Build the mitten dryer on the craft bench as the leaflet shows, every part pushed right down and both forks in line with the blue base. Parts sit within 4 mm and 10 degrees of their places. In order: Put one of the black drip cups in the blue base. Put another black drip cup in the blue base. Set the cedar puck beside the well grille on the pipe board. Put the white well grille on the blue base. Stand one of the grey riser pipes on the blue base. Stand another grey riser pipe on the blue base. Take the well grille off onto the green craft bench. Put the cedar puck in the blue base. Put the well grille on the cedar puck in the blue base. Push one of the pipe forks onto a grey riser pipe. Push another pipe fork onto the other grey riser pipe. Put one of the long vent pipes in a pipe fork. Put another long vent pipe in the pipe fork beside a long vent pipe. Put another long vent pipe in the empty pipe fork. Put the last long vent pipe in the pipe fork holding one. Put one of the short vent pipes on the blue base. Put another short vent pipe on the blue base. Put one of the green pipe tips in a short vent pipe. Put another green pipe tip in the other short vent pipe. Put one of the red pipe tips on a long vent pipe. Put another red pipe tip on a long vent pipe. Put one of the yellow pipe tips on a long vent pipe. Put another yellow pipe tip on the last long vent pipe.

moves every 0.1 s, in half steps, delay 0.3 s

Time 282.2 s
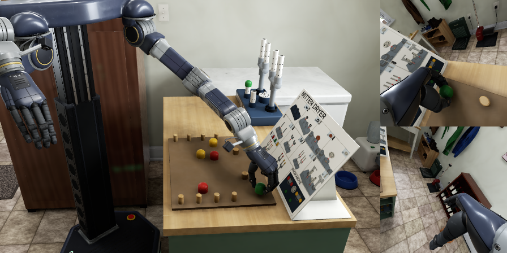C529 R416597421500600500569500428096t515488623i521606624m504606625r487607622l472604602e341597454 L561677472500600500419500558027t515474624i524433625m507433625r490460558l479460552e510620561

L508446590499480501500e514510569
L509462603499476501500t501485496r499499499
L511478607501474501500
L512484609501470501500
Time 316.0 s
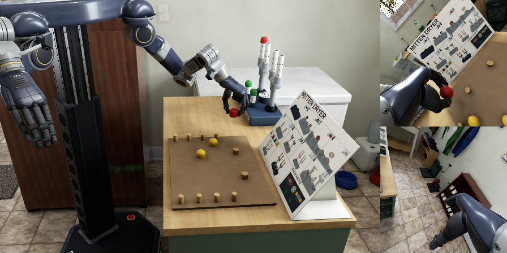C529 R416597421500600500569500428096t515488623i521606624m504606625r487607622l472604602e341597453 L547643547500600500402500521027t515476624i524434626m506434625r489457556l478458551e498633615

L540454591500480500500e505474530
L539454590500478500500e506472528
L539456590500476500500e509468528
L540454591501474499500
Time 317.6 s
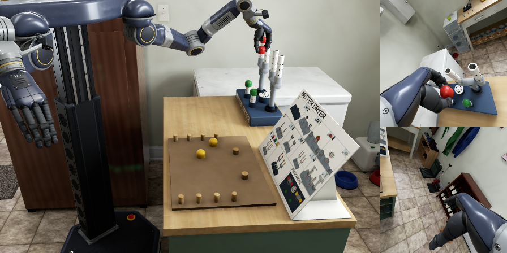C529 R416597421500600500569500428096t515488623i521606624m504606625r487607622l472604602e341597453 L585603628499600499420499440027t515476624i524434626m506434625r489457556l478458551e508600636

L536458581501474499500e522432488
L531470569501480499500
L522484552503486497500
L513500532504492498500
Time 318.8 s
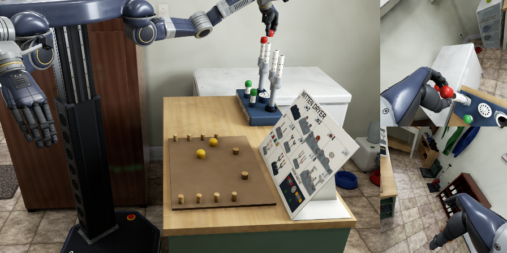C529 R416597421500600500569500428096t515488623i521606624m504606625r487607622l472604602e341597453 L598594655500600500442500419027t515476625i524434626m506435625r489457556l478458551e514582634

L496498499
hold
L496498499
Lt501484496i499509498
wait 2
L496512502t501486497i499508498m499504498
L496528502t501489498i499507498m499503499
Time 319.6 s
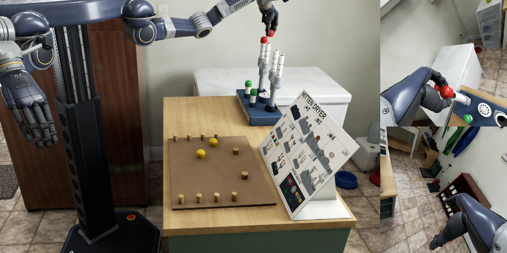C529 R416597421500600500569500428096t515488623i521606624m504606625r487607622l472604602e341597453 L598594655500600500442500419027t515476625i524434626m506435625r489457556l478458551e514582634

L496534502
L496532502
L494528500
L496524499
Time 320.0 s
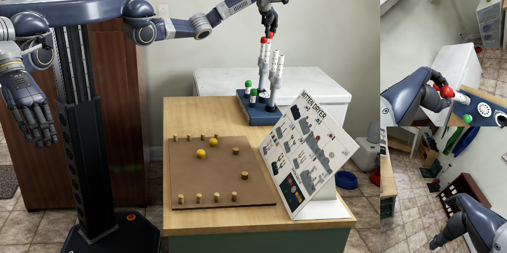C529 R416597421500600500569500428096t515488623i521606624m504606625r487607622l472604602e341597453 L597598655500600500442500419027t515476625i524434626m506434625r489457556l478458551e513586634

L496522502498500496500
L494520503496500493500
L494512503
L497504500497500497500
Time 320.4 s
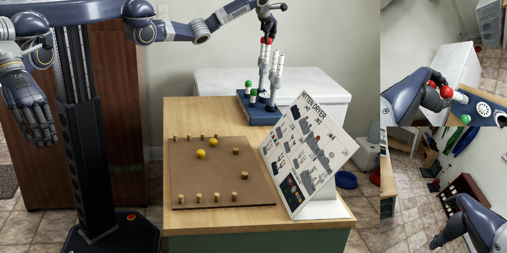C529 R416597421500600500569500428096t515488623i521606624m504606625r487607622l472604602e341597453 L597604655500600500442500419027t515476625i524434626m506434625r489457556l478458551e512589635

L497498500
L497498500500500500500
hold
hold
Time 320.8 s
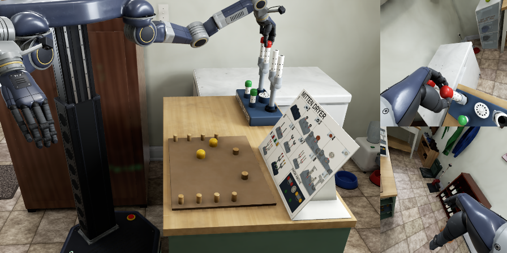C529 R416597421500600500569500428096t515488623i521606624m504606625r487607622l472604602e341597453 L597607655504600498442500419027t515476625i524434626m506434625r489457556l478458551e510593636

L497496500t501494499i499503499m500502499
Lt501500500i500501500m500501500
Lt500502500i500499500m500498500
Lt500503500i500497500m500497500
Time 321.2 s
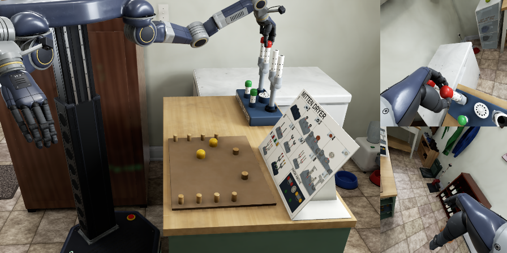C529 R416597421500600500569500428096t515488623i521606624m504606625r487607622l472604602e341597453 L597607655503600498442500419027t515476625i524434626m506434625r489457556l478458551e510593636

Lt500503500i500496500m500496500
Lt500506500i500490500m500492500r500501502l500501501
Lt500505500m500492500r501503503l501502505
Lt500503500i500495499r500502506l500501504
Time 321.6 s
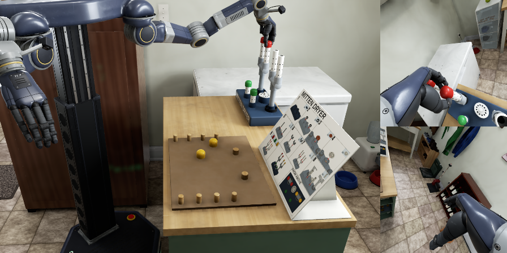C529 R416597421500600500569500428096t515488623i521606624m504606625r487607622l472604602e341597453 L597607655503600498442500419033t515479625i524431626m506432625r489457556l478458551e510593636

Lm501498500r500501504l501502504
L496484502t500501500i500499500m501498500l500501504
L496458502r500500502l501501504e507468501
L496430499r500500502e510450498
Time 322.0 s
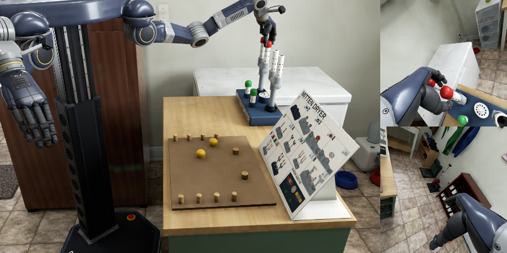C529 R416597421500600500569500428096t515488623i521606624m504606625r487607622l472604602e341597453 L597607655503600498442500419046t515484625i524423626m506424625r490460560l478460554e510593636

L496406496r500500502e515434490
L488414472500504500500r500500502e513448490
L477450437500510500500r500500502
L471494414500512500500r500500502
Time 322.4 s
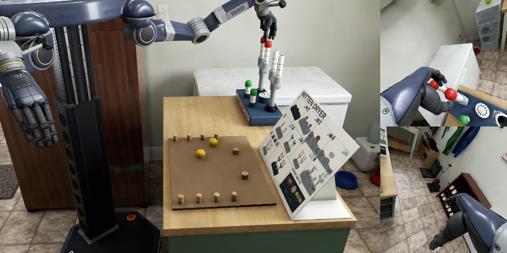C529 R416597421500600500569500428096t515488623i521606624m504606625r487607622l472604602e341597453 L597596655503600498442500419048t515485625i524422626m507422625r490460563l479461559e513583635

L467530410501514501500
L466552412501518501500
L463562415499520501500e486566500
L460564417499520501500
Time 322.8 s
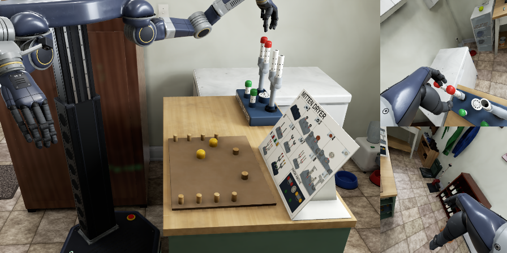C529 R416597421500600500569500428096t515488623i521606624m504606625r487607622l472604602e341597453 L592588641504600498436501423048t515485625i524422626m507422625r490460566l479461559e513587635

L457564417499522501500
L456564419499524501500
L456564419500524503500
L454562420500524503500e480554489
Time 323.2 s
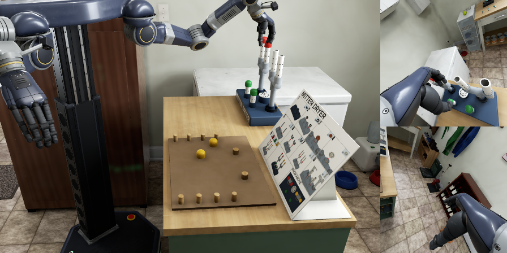C529 R416597421500600500569500428096t515488623i521606624m504606625r487607622l472604602e341597453 L585601622503600499426501433048t515485625i524422626m507422625r490460566l479461559e509602634

L450562422499524501500e476552491
L447562425499524501500e473554488
L447562425499526501500e471552484
L448562428500526500500e470550482
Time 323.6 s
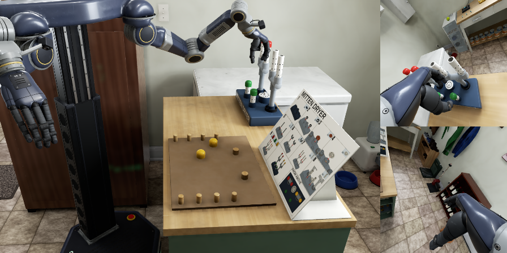C529 R416597421500600500569500428096t515488623i521606624m504606625r487607622l472604602e341597453 L575615604502600499415501448048t515485625i524422626m507422625r490460566l479461559e504614632

L445562428501524501500e468550481
L443562429500524503500e466548481
L442562431499524501500e463546481
L439562433500522500500e460544481
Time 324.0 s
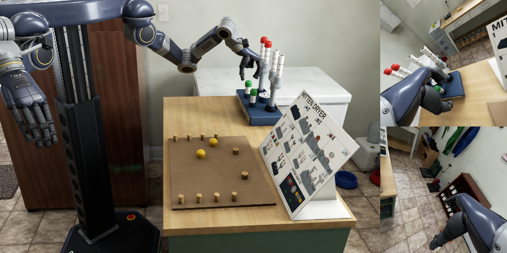C529 R416597421500600500569500428096t515488623i521606624m504606625r487607622l472604602e341597453 L563629587501600499406501465048t515485625i524422626m507422625r490460566l479461559e497626628

L436562433500522500500e457540481
L435560435500520500500
L434560439501518501500
L434562439501516501500e454534478
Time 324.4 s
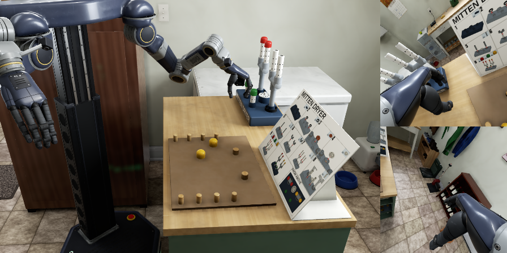C529 R416597421500600500569500428096t515488623i521606624m504606625r487607622l472604602e341597453 L552642574501600499402500480048t515485625i524422626m507422625r490460566l479461559e491634625

L434562442500514500500e454528484
L442558453499512501500e457520490
L458552468499508501500e467512496
L474544481500504500500e483504503
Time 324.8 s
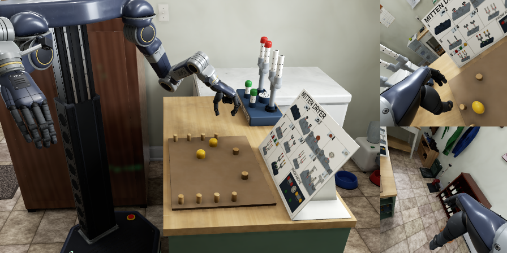C529 R416597421500600500569500428096t515488623i521606624m504606625r487607622l472604602e341597453 L536657558500600500400500495048t515485625i524422626m507422625r490460566l479461559e478643620

L487532493e499496510
L496520499e509490514
L499514501e513488512
L499508501e511492508
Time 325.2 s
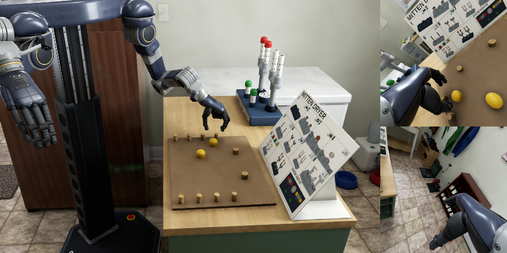C529 R416597421500600500569500428096t515488623i521606624m504606625r487607622l472604602e341597453 L528667551500600500400500500048t515485625i524422626m507422625r490460566l479461559e473645620

hold
hold
hold
hold
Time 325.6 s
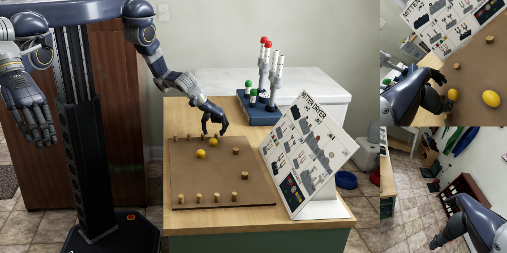C529 R416597421500600500569500428096t515488623i521606624m504606625r487607622l472604602e341597453 L527671551500600500400500501048t515485625i524422626m507422625r490460566l479461559e475643622

hold
L502500504
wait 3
L499516501t500496500i499503500m500502500e509490511
L499534501t500491499i499505499m500504499r500500498l500499499e520480522
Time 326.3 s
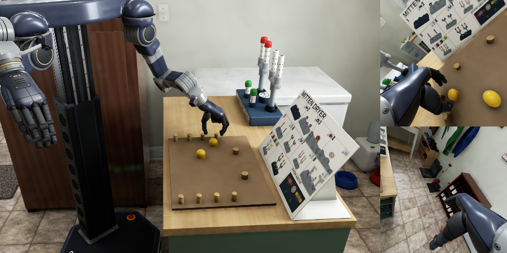C529 R416597421500600500569500428096t515488623i521606624m504606625r487607622l472604602e341597453 L528670551500600500400500501048t515485625i524422626m507422625r490460566l479461559e475643623

L500542503t500496500i500502500m500502500r500499500l500499500e526478522
L500540503t500502500i500499500r500500501l500500501e526478519
L500532503r500500501e521482512
L499522501t500503500m500499500e516488507
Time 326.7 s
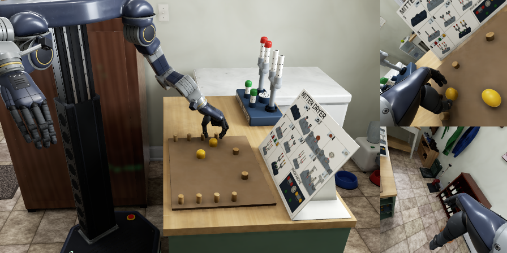C529 R416597421500600500569500428096t515488623i521606624m504606625r487607622l472604602e341597453 L528677551500600500400500501038t515478624i523426625m507425625r490460565l479461559e479639626

hold
L499502501
hold
hold
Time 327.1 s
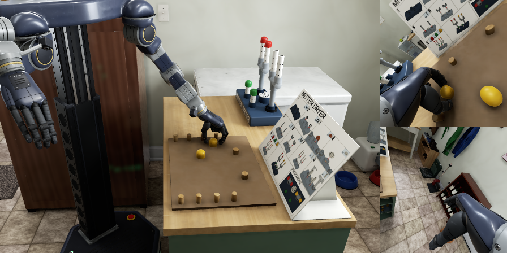C529 R416597421500600500569500428096t515488623i521606624m504606625r487607622l472604602e341597453 L528682551500600500400500501044t515483625i523424626m507424625r490460566l479461560e482637628

Lt500495500i500505500m500504500
L499502501t500494500m500505500
Li500505500m500505500
Lt500495500i500506500m500505500
Lt500495500i500506500m500505500
Li500506500m500505500
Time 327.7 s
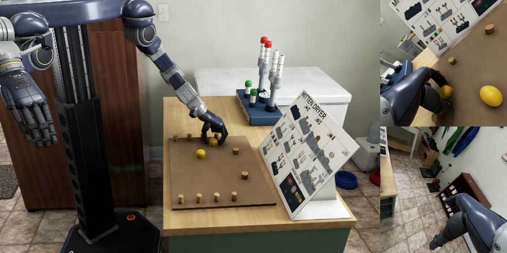C529 R416597421500600500569500428096t515488623i521606624m504606625r487607622l472604602e341597453 L528682551500600500400500501036t515478625i523428626m507427625r490460566l479461560e482637628

Lt500500499i500501500m500505500
Lt500495499i500503499m500501500
L500496503t501488497i499505498m500502498r500500498l500499498
L500484503t501484497i499507498m499504498r500500497l501500497
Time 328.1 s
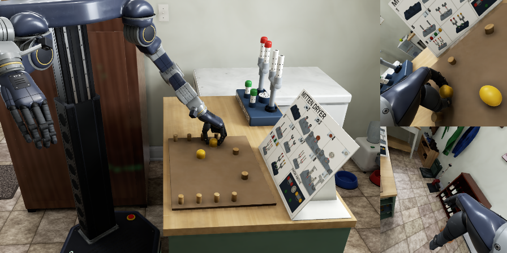C529 R416597421500600500569500428096t515488623i521606624m504606625r487607622l472604602e341597453 L528682551500600500400500501029t515476625i524432626m507432625r490460566l479461560e482637628

L499472501t501488498i499506499m499504499r500500497l501500497
L499478501m500504499r500500497l501499497
Lt501490498r500500497l501499497
Li499507498r500500497
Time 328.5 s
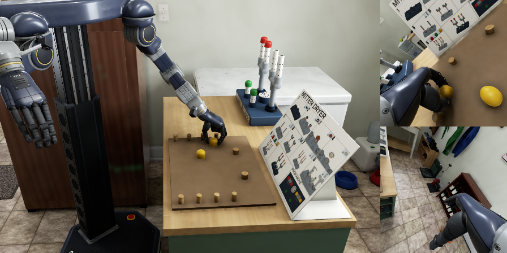C529 R416597421500600500569500428096t515488623i521606624m504606625r487607622l472604602e341597453 L528681551500600500400500500028t515475624i524432625m506432625r490460564l479461558e482636628

Lr500500497l500500498
hold
Lr500499497l500500498
L499496501
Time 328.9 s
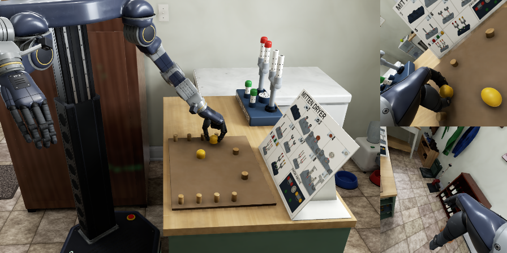C529 R416597421500600500569500428096t515488623i521606624m504606625r487607622l472604602e341597453 L528678551500600500400500501027t515475625i524432626m507432625r490460560l479460554e482636628

L502474504
L507448510r500499499l500499499
L517426522500498500500
L530412535500496500500e527480506
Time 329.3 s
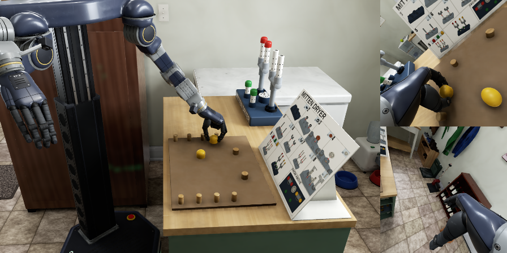C529 R416597421500600500569500428096t515488623i521606624m504606625r487607622l472604602e341597453 L528678551500600500400500500027t515475625i524432626m507432625r490459558l479460552e483636628

L543412547500494500500r499499499l500499499e530472512
L552420555500492500500e526470516
L557428562500490500500t501488497i499507498m499505498r499499499e523468519
L559434565500488500500e522464521
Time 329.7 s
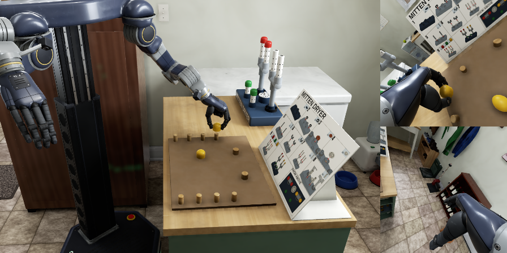C529 R416597421500600500569500428096t515488623i521606624m504606625r487607622l472604602e341597453 L532663555500600500400500499027t515475625i523432626m507432625r490458557l478459551e486634629

L562436568500486500500e523462519
L562436568500484500500r500499500e524460518
L562436568500484500500t501490498m500504499e526460516
L561436567501484499500e526456516
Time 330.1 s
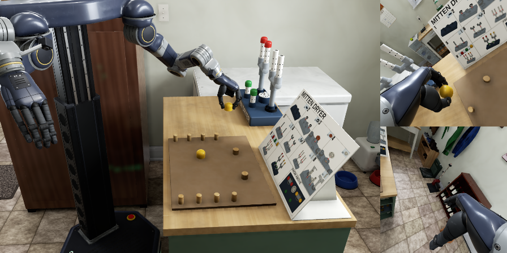C529 R416597421500600500569500428096t515488623i521606624m504606625r487607622l472604602e341597453 L546645570500600500400500490027t515475624i523432625m506433625r489457556l478458551e492625634

L561436567501484499500e526454514
L561436567500484500500e526454511
L561436567500484500500e527454506
L561436567501484499500e526450508
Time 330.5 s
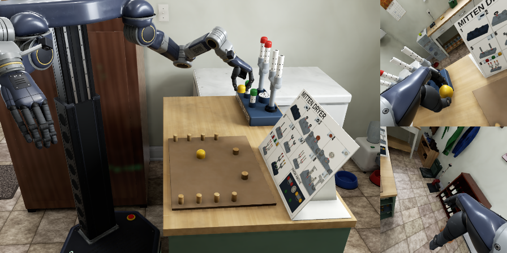C529 R416597421500600500569500428096t515488623i521606624m504606625r487607622l472604602e341597453 L560631584500600500402500478027t515475625i523432625m506433625r490457556l478458551e498615638

L561436569500484497500e524446507
L561436567500484497500t501489498e524448501
L561436567501484499500e525446497
L561436567501486499500t501487497e525438497
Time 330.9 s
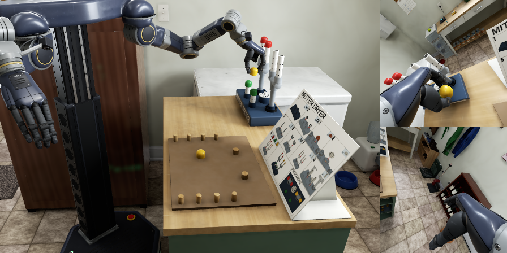C529 R416597421500600500569500428096t515488623i521606624m504606625r487607622l472604602e341597453 L574617599499600500406500467027t515475625i523432625m506433625r490457556l478458551e503604639

L559436565501488499500t501485496i499508498m500505498
L555438564501490499500m500506498
L546450553500492497500
L535464542500494497500
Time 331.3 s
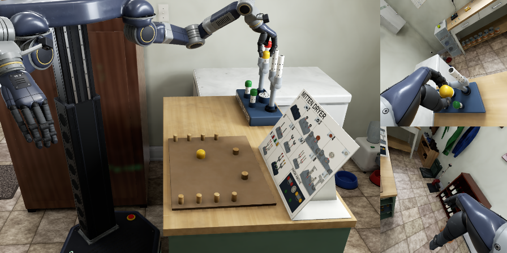C529 R416597421500600500569500428096t515488623i521606624m504606625r487607622l472604602e341597453 L588603613500600500410500456027t515475625i523432625m506433625r490457556l478458551e509591638

L523480528501496499500
L513494518
L506502508t501488497m500505498
L500506503t501490498i500506499m500504499
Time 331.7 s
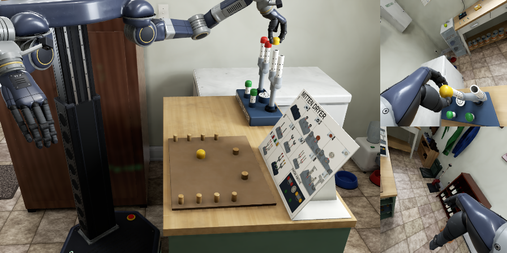C529 R416597421500600500569500428096t515488623i521606624m504606625r487607622l472604602e341597453 L598593623500600500412500452027t515474624i523432625m506433625r490457556l478458551e513583635

hold
L497500503
hold
hold
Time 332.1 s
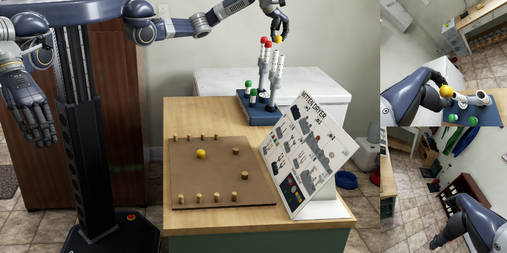C529 R416597421500600500569500428096t515488623i521606624m504606625r487607622l472604602e341597453 L600594625500600500413500451027t515475624i524432625m506433625r490457556l478458551e513583635

hold
hold
hold
L494498497
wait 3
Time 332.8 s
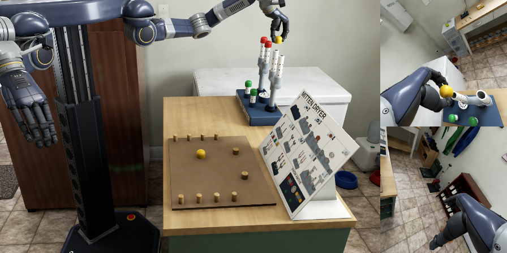C529 R416597421500600500569500428096t515488623i521606624m504606625r487607622l472604602e341597453 L600594625500600500413500451027t515475625i524432626m506433625r490457556l478458551e513583635

L497512500
L496526499
L494534500
L494532500e493516507
